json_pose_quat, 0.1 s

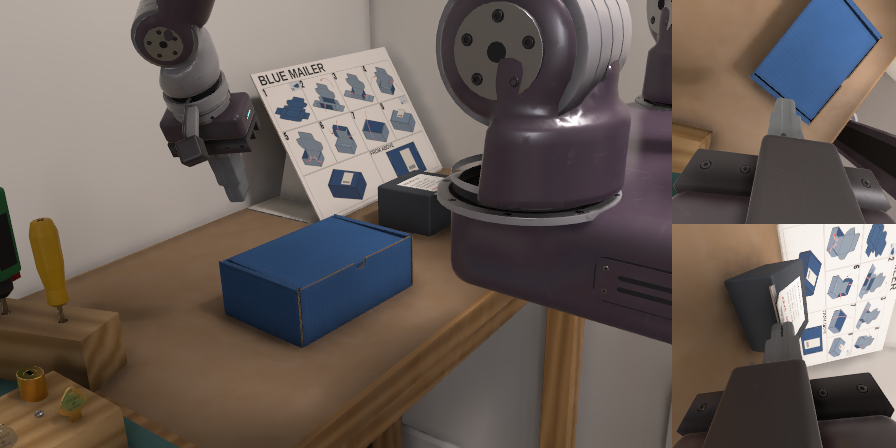R 459 -343 941, 91 8 -40, 40 2 91, 0. L 477 127 1049, 17 -42 -89, -86 -50 8, 0. Base. Camera -181 642 1300, 65 -68 -35, -73 -68 -5
{"right": {"position": [0.459, -0.343, 0.941], "rotation": [0.367, 0.569, 0.614, 0.405], "gripper": 0.000}, "left": {"position": [0.477, 0.127, 1.049], "rotation": [0.146, 0.848, -0.477, 0.180], "gripper": 0.000}, "base": [0.000, 0.000, 0.000]}

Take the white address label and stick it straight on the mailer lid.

{"right": {"position": [0.460, -0.344, 0.946], "rotation": [0.359, 0.578, 0.615, 0.399]}, "left": {"position": [0.478, 0.127, 1.049], "rotation": [0.145, 0.848, -0.477, 0.179]}}
